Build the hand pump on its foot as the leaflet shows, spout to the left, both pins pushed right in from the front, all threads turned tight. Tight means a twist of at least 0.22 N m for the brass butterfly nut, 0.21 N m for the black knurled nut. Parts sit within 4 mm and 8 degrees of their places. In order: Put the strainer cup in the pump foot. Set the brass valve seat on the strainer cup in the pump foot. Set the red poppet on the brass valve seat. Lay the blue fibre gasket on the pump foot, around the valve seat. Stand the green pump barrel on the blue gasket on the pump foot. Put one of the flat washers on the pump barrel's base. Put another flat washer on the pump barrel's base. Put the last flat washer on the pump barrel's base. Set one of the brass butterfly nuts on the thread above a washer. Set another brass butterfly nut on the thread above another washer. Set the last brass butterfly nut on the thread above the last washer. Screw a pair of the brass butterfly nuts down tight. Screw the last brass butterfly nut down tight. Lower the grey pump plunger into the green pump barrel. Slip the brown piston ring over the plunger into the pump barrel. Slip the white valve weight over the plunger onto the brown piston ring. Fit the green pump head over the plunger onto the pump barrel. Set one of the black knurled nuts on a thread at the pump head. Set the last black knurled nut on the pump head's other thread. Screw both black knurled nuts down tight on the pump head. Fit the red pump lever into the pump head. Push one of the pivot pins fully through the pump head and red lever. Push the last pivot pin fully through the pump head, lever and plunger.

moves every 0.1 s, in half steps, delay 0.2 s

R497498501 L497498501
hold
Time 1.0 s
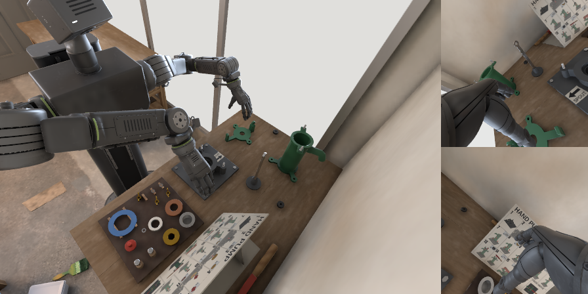C551 R492643335500600500571500430081t513490603i518589604m503590605r489590602l476588586e418572308 L529661434500600500429500570081t513510603i518411604m503411605r489410602l476412586e462643498

Ri501500500r500491501l500498501
Rm501500500r500464495l502480506
Ri502500500m502500500r502446473l505455497
Rr502455456l506448474
Rl504465460
hold
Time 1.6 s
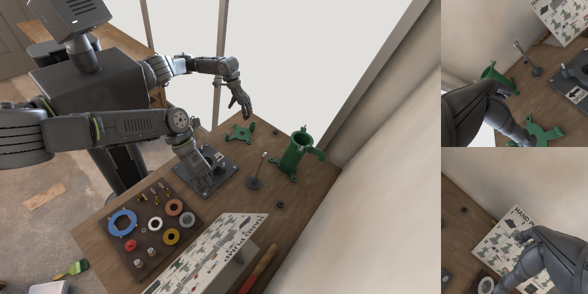C551 R492643335500600500571500430081t513490603i519589604m504590605r489556597l478568591e418572308 L529661434500600500429500570081t513510603i518411604m503411605r489410602l476412586e462643498

Rl500499486
Rr500500498l501500498
Rr500500498l501500498 B500505500
Rl500501498 B500516500
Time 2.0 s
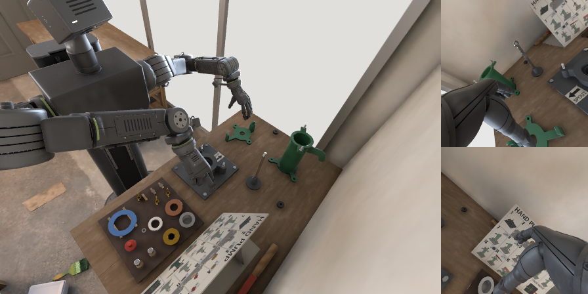C551 R492643335500600500571500430081t513489603i520589604m505590605r491533560l482532553e418572308 L529661434500600500429500570081t513510603i518411604m503411605r489410602l476412586e462643498

R499500502r500500498 L499500502 B500529500
B500536500
Rr500500499 B500533500
Rr500500499 B500521500
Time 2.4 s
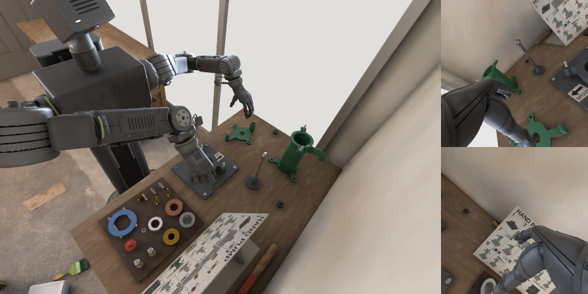C551 R495642338500600500571500430081t513489603i520589604m505590605r491533557l482533551e423572313 L532660437500600500429500570081t513510603i518411604m503411605r489410602l476412586e466643502

hold
hold
hold
Rr500501499
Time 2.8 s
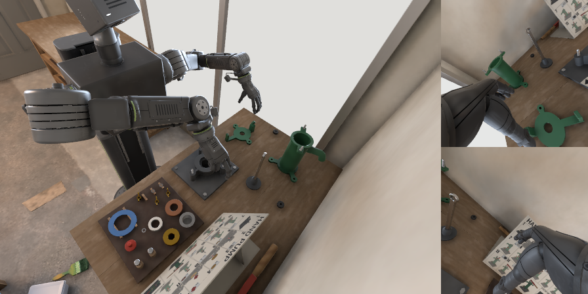C551 R505643347499600499571500430081t513489603i520589604m505590605r491533556l482533550e429572319 L541662446499600499429500570081t513510603i518411604m503411605r489410602l476412586e473643509

hold
hold
hold
hold
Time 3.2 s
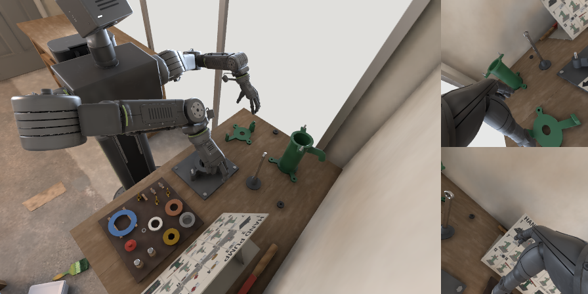C551 R503643345500600500571500430081t513489603i520589604m505590605r491534555l482533550e429572319 L540661445500600500429500570081t513510603i518411604m503411605r489410602l476412586e473643509

hold
hold
hold
hold
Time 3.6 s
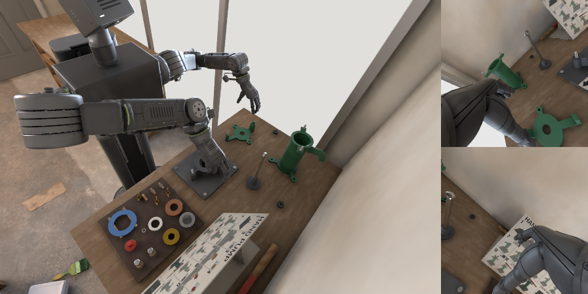C551 R503643345500600500571500430081t513489603i520589604m505590605r491534555l482533550e429572319 L540661445500600500429500570081t513510603i518411604m503411605r489410602l476412586e473643509

R495500504504502500500
R490506510514506499500e498502496
R483514525532514500500e495504493
R478520543550524501500e491504488
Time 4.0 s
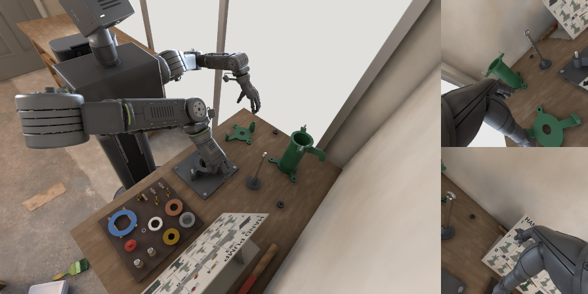C551 R503643346499600500571501430081t513489603i520589604m505590605r491534555l482533550e429572319 L540661445500600500429500570081t513510603i518411604m503411605r489410602l476412586e473643509

R474520561570536503500e488508481
R470512575589550505500e483510477
R471500590605566510500e479514469
R476480597621582514500e473516466
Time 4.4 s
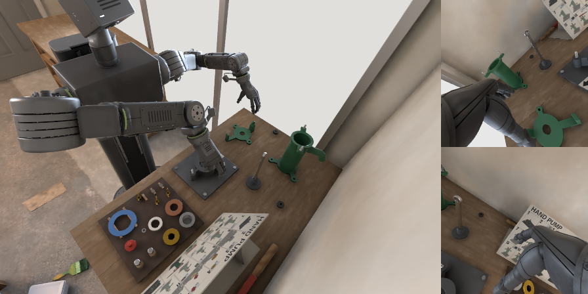C551 R500646353501597525562519424081t513489603i520589604m505590605r491534555l482533550e427572317 L540661445500600500429500570081t513510603i518411604m503411605r489410602l476412586e473643509

R485458598635598522500e471520462
R500432583646612531500e466522459
R519412559654626540500e461524455
R535398523660636551500e459528455
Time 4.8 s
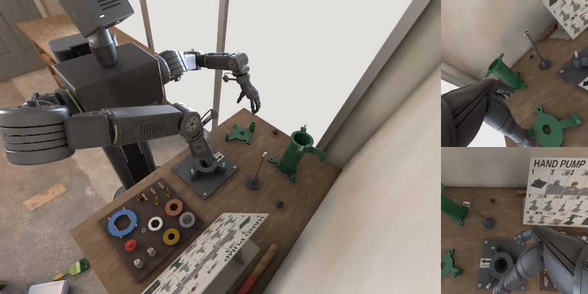C551 R497644368514570570533563430081t513489603i520589604m505590605r491534555l482533550e423574312 L540661445500600500429500570081t513510603i518411604m503411605r489410602l476412586e473643509

R548398481665644563500e455532453
R553412436669648572500e453534454
R551438395672650578500
R538472365672648583500
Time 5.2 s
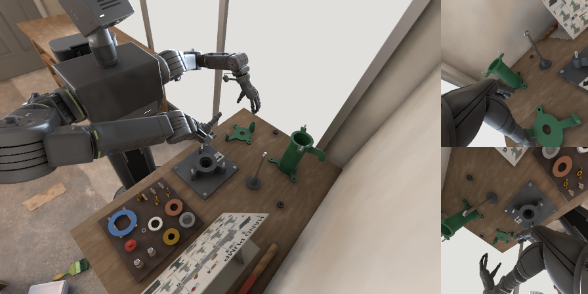C551 R504626377572503569481597516081t513489603i520589604m505590605r491534555l482533550e417578306 L540661445500600500429500570081t513510603i518411604m503411605r489410602l476412586e473643509

R518508349666646584500e449534464
R492542345660642583500e450534467
R464572355649638581500e452534470
R439588373637632579500e454526476
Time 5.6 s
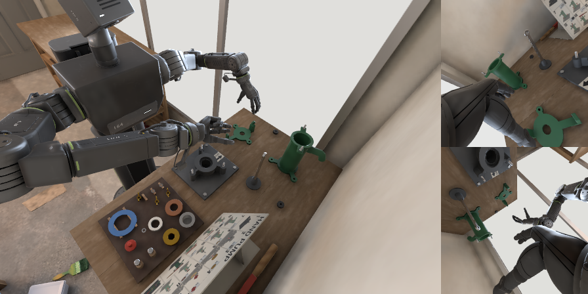C551 R512618358600508500497539592081t513489603i520589604m505590605r491534555l482533550e409583299 L540661445500600500429500570081t513510603i518411604m503411605r489410602l476412586e473643509

R421596397621624574500
R408594424605614570500
R404586447589602563500
R406574467574588556500
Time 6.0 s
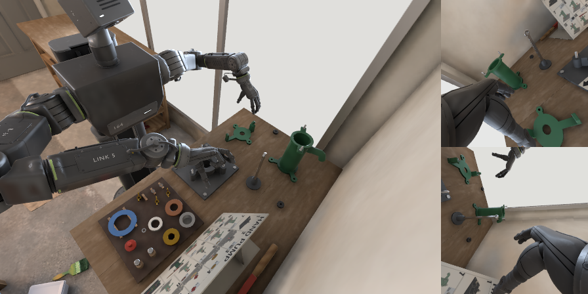C551 R506632334563569464567475570081t513489603i520589604m505590605r491534555l482533550e401588294 L540661445500600500429500570081t513510603i518411604m503411605r489410602l476412586e473643509

R417558480558572547500
R433544489543556538500
R452528495528538528500
R470516499516522516500
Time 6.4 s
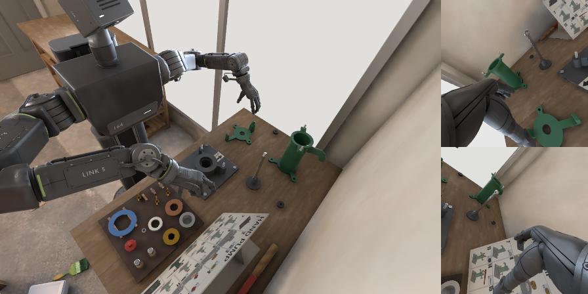C551 R488648325514598488599487503081t513489603i520589604m505590605r491534555l482533550e395591292 L540661445500600500429500570081t513510603i518411604m503411605r489410602l476412586e473643509

hold
hold
hold
hold
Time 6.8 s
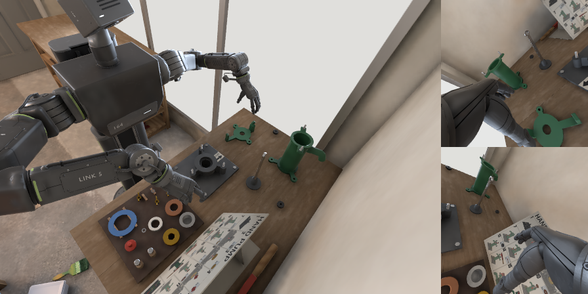C551 R481652325500600500599500485081t513489603i520589604m505590605r491534555l482533550e393592292 L540661445500600500429500570081t513510603i518411604m503411605r489410602l476412586e473643509

hold
R496498500
hold
R494496499
R496498500
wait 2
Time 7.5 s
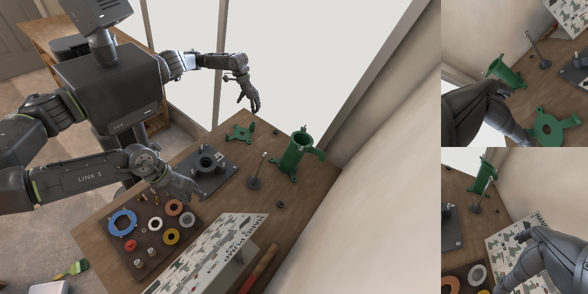C551 R481652325500600500599500485081t513489603i520589604m505590605r491534555l482533550e393591292 L540661445500600500429500570081t513510603i518411604m503411605r489410602l476412586e473643509

R497528501t500505501i500492501m500495500
R496560500
R496592500t500504501m500495500
R497610498t500505500i500498500m500495500
R497618498t500502500m500499500e523566492
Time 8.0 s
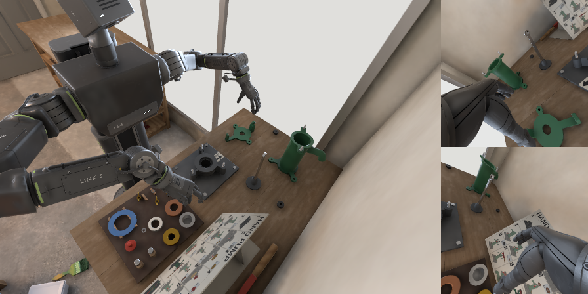C551 R481655325500600500599500485079t513493604i520583605m505586605r491534555l482533550e394594291 L540661445500600500429500570081t513510603i518411604m503411605r489410602l476412586e473643509

R496620500t500513502i500494501m500495501r500500499l501500499
R495620501t500502500i500499500m500498500r500499500
R496620500497500501500t500510501i500496501m500495500r500500499
R496608500t501517499i500492500m500491499r500500498l500500498
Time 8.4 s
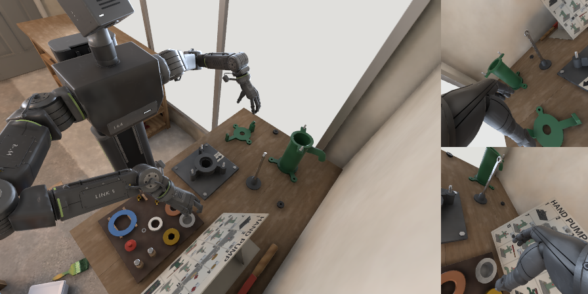C551 R481672325500600500599500485072t513497604i520581605m505583605r491534555l482533550e397605290 L540661445500600500429500570081t513510603i518411604m503411605r489410602l476412586e472643509

R496590500t500496500i500502500m500501500r500500501l500500501
R496558500t500492499i500504499m500503500l500500501
hold
hold
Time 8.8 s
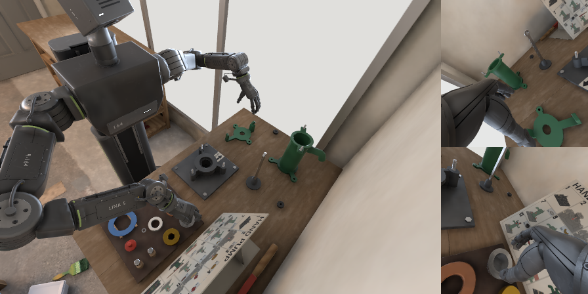C551 R480693325499600499599501485050t513511606i520573606m505575605r492534554l482533549e400617290 L540661445500600500429500570081t513510603i518411604m503411605r489410602l476412586e472643509

Ri500501500
Rt500499500
hold
R497504501
R497516501503500499500e506504501
R499526502e503516502
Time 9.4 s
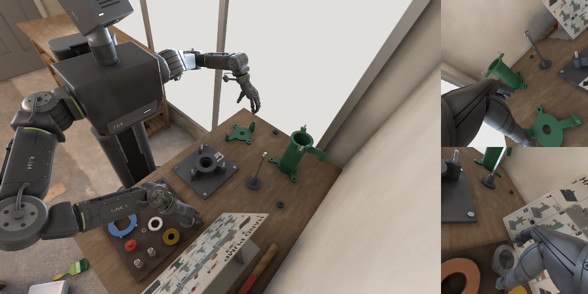C551 R480697325499600499599500485069t513499605i520580605m505580605r492534556l482533550e400620291 L540661445500600500429500570081t513510603i518411604m503411605r489410602l476412586e472643509

R499530502e505518503
R497522501e505514503
R497514501e503508502
hold
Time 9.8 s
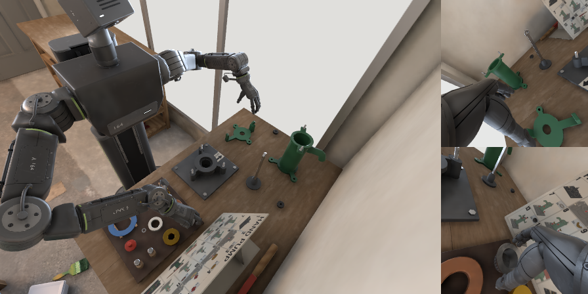C551 R480700325500600500599500485069t513499605i520580605m505580605r492534556l482533550e401622291 L540661445500600500429500570081t513510603i518411604m503411605r489410602l476412586e473643509

hold
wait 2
Rt500504500i500496500m500495500
hold
Rt500504500i500496500m500495500
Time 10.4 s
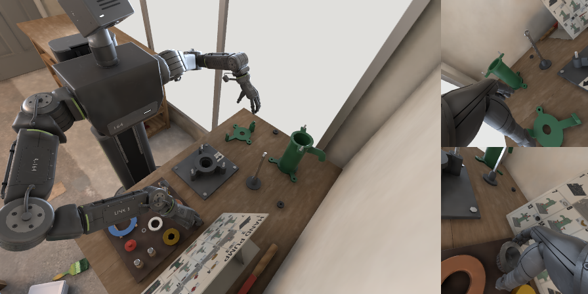C551 R480702325500600500599500485069t513499605i520580605m505580605r492534556l482533550e401623291 L540661445500600500429500570081t513510603i518411604m503411605r489410602l476412586e473643509

Rt500504500i500496500m500495500
Rt500504500i500496500m500495500
Rt500504500i500496500m500495500
Rt500504500i500496500m500495500
